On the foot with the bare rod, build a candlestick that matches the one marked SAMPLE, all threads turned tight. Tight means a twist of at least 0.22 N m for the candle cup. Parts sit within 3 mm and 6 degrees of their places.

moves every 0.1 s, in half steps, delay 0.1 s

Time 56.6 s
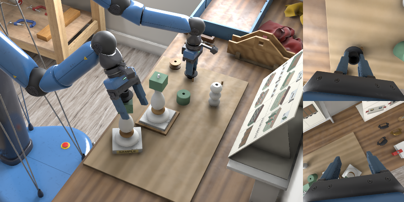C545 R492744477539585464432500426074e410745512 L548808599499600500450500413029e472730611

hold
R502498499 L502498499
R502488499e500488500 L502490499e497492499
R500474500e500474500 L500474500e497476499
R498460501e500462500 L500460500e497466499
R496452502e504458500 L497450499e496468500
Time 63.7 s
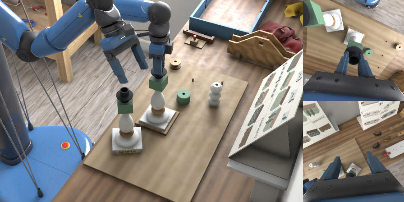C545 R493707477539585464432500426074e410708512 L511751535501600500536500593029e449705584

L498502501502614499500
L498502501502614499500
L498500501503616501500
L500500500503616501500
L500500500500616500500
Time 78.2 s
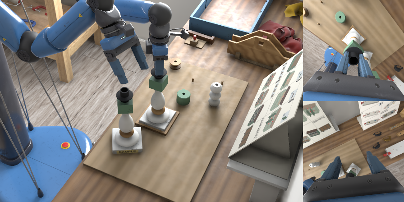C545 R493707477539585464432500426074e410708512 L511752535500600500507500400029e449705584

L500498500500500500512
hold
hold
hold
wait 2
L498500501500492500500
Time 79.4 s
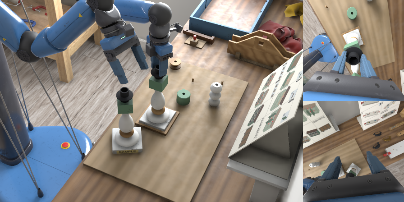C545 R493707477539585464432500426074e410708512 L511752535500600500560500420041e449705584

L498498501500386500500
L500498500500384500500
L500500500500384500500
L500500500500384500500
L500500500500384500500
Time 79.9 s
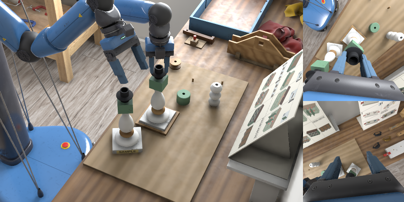C545 R493707477539585464432500426074e410708512 L511752535500600500599500517041e449705584

L500498500500386500500
L498498501499386498500
L498498501499386498500
L498500501500386500500
L500500500500384500500
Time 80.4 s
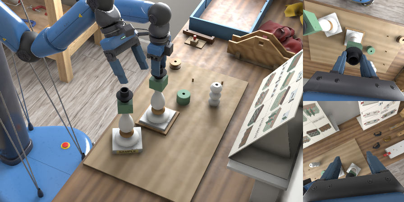C545 R493707477539585464432500426074e410708512 L511752535501600500541500591041e449705584

L500500500500384500500
L500500500500386500500
L500498500499386498500
L500498500499384498500
L498500501500386500500
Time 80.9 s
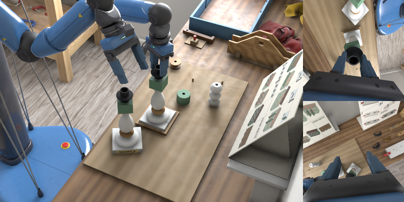C545 R493707477539585464432500426074e410708512 L511752535500600501430500571041e449705584

L498500501500386500500
L500498500499386498500
L500498500499384498500
L500500500500392500460
L500500500500434500500
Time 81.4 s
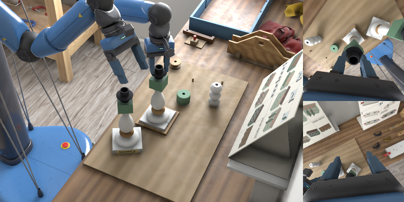C545 R493707477539585464432500426074e410708512 L511752535500600501402501481041e449705584

L500498500499478498500
hold
L498500501500500500500
hold
L498500501500508500500
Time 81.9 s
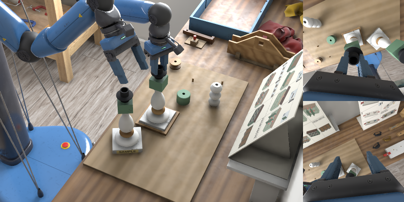C545 R493707477539585464432500426074e410708512 L511752535501600500417501444029e449705584

L498500501500548500500
L498500501501592502500
L498500501501612502500
L498500501500614500500
L498500501500614500500
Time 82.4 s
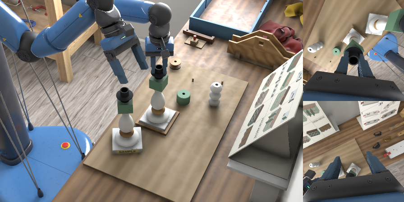C545 R493707477539585464432500426074e410708512 L511752535501600500400500509029e449705584

L500500500501616502500
L500500500501616502500
L498500501500614500500
L498500501500614500500
L500500500503616501500
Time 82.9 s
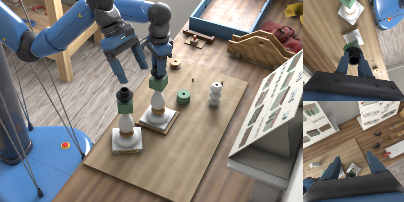C545 R493707477539585464432500426074e410708512 L511752535501600500462500592029e449705584

L500500500503616501500
L500500500500614500500
L500500500500614500500
L500500500502614499500
L500500500502616499500
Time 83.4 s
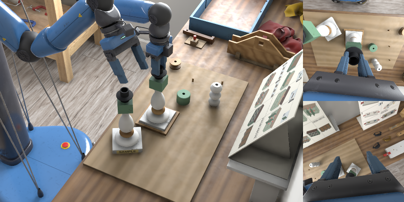C545 R493707477539585464432500426074e410708512 L511752535500600500564500577029e449705584

L500500500502616499500
L500500500502614499500
L500500500502614499500
L500500500502616499500
L500500500502616499500
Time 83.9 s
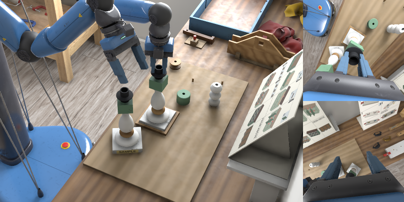C545 R493707477539585464432500426074e410708512 L511752535500600500598500478029e449705584

L500500500502614499500
L498500501502614499500
L498500501500616500500
L498500501500608500500
L498500501500566500500
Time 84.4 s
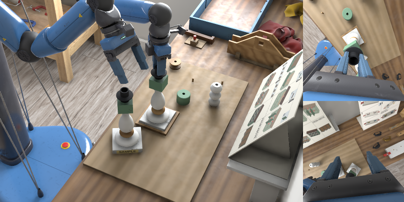C545 R493707477539585464432500426074e410708512 L511752535500600500526500404029e449705584

L498500501500524500500
hold
hold
L500500500500500500512
hold
hold
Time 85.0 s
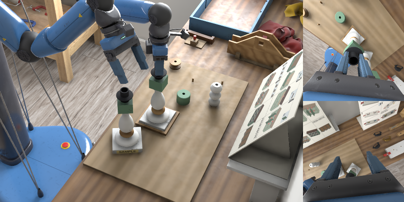C545 R493707477539585464432500426074e410708512 L511752535500600500507500400029e449705584

hold
L500498500500490500500
L498498501500450500500
L500500500500408500500
L500500500500390500500
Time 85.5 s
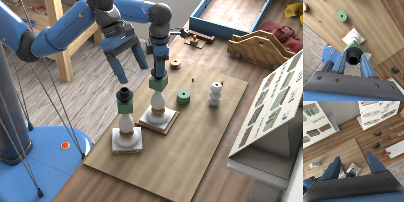C545 R493707477539585464432500426074e410708512 L511752536500600500515500401041e449705584

L500498500500386500500
L498498501500386500500
L498500501500386500500
L500500500500384500500
L499500498500384500500
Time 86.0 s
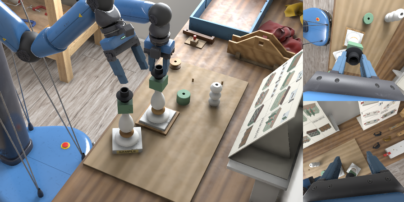C545 R493707477539585464432500426074e410708512 L511752536500600500596500473041e449705584

L499498498500386500500
L500498500500386500500
L500500500500386500500
L498500501500384500500
L498498501499384498500
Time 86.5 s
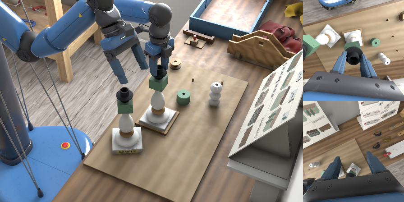C545 R493707477539585464432500426074e410708512 L511752535500600500576500565041e449705584

L500498500499386498500
L500500500500386500500
L500500500500386500500
L500500500500384500500
L500500500500384500500
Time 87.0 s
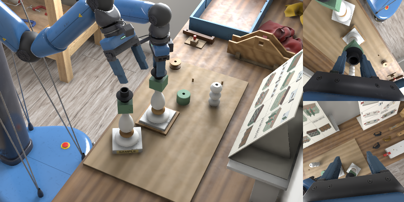C545 R493707477539585464432500426074e410708512 L511752535500600500477500597041e449705584

L498498501500386500500
L498498501499386498500
L500500500499384498500
L500500500500384500500
L500498500500386500500
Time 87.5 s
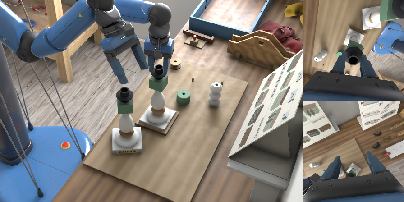C545 R493707477539585464432500426074e410708512 L511753535500600500401500514041e449705584

L500500500499394498460
L498500501499434498500
L498500501500476500500
hold
L500498500
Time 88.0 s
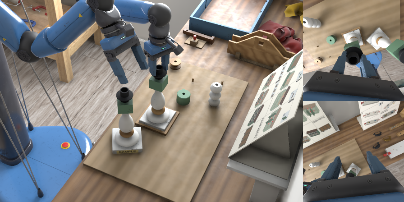C545 R493707477539585464432500426074e410708512 L511753535500600500417501444036e449705584

hold
L500498500500508500500
L500498500500548500500
L500498500500588500500
L500498500500606500500
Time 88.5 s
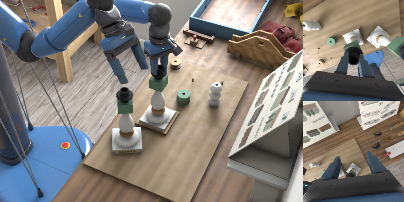C545 R493707477539585464432500426074e410708512 L511753535500600500414500449029e449705584

L500498500500610500500
L500498500500610500500
L500498500500610500500
L498498501500610500500
L498498501500610500500
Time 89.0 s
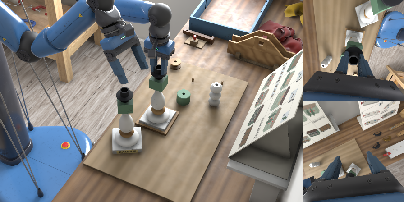C545 R493707477539585464432500426074e410708512 L511753535500600500417500555029e449705584

L500498500503610501500
L500498500503610501500
L498498501500612500500
L498498501500610500500
L498498501503610501500
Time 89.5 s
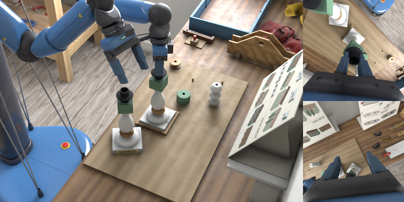C545 R493707477539585464432500426074e410708512 L511753535500600500506500600029e449705584

L500498500502610499500
L500498500502610499500
L500498500502610499500
L500498500502610499500
L500498500502610499500
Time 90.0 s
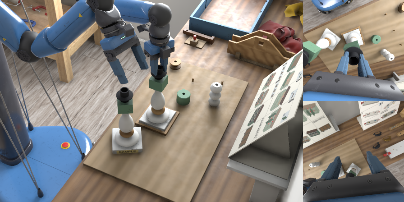C545 R493707477539585464432500426074e410708512 L511753535500600500584500554029e449705584

L500498500502612499500
L500498500502610499500
L500498500502598499500
L500498500502588499500
L500498500502576499500
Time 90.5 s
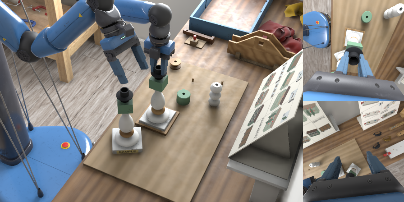C545 R493707477539585464432500426074e410708512 L511753535500600500586500448029e449705584

L498498501500566500500
L498498501500558500500
L500498500500550500500
L500498500500544500500
L500498500500538500500
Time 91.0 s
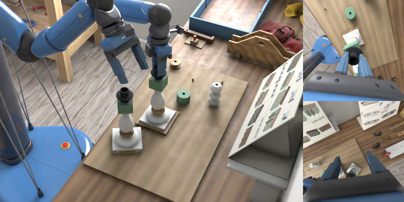C545 R493707477539585464432500426074e410708512 L511753535500600500546500411029e449705584

L498500501500524500500
hold
hold
hold
L500500500500520500500
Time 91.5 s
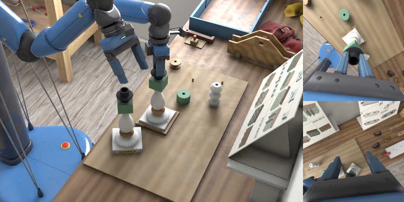C545 R493707477539585464432500426074e410708512 L511753535500600500525500403030e449705584

L500500500500538500500
L500498500500528500500
hold
hold
L500498500500500500527
hold
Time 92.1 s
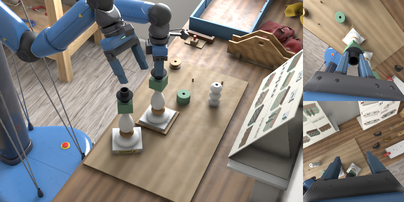C545 R493707477539585464432500426074e410708512 L511753535500600500508500400029e449705584

hold
hold
hold
hold
L498498501
L498488501
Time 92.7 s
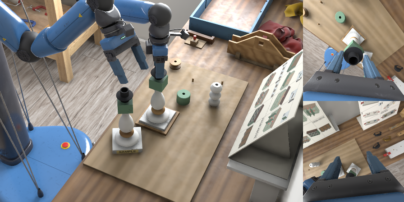C545 R493707477539585464432500426074e410708512 L511753535500600500508500400057e449705584

L496476502
L487468509498500496500
L476468519494500492500
L467472527486500482500
L461476530478500471500
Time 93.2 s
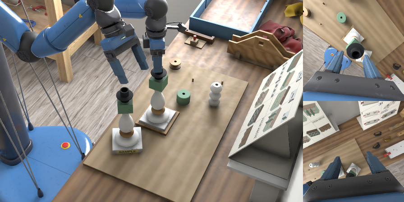C545 R493707477539585465432500426074e410708512 L509746537504600498508498400057e446709586

L460478530472502465500
L458478531471502463500
L463482529476500467500
L473488521484500479500
L484492513492500489500
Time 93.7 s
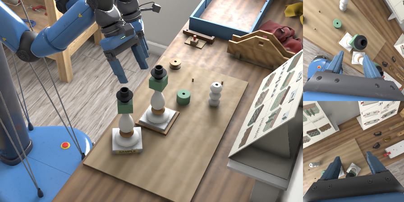C545 R493707477539585465432500426074e410708512 L499741545530592477503475403057e424725604

hold
hold
hold
hold
hold
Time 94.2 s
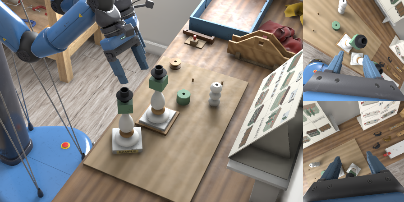C545 R493707477539585465432500426074e410708512 L496739547537588472501469405057e420727607

hold
hold
hold
hold
hold
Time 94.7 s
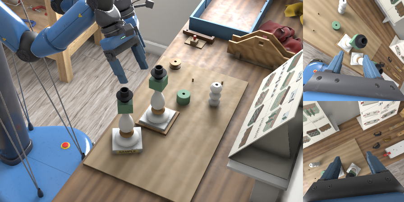C545 R493707477539585464432500426074e410708512 L496739547537588472501469405057e420727607

hold
hold
hold
hold
hold
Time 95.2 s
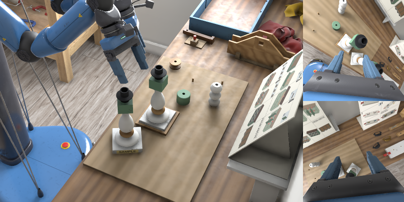C545 R493707477539585464432500426074e410708512 L496739547537588472501469405057e420727607

hold
hold
hold
hold
hold
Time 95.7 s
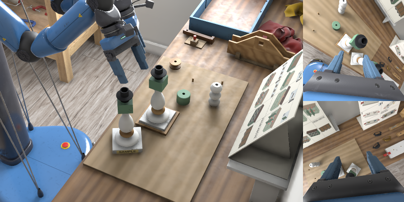C545 R493707477539585464432500426074e410708512 L496739547537588472501469405057e420727607

done
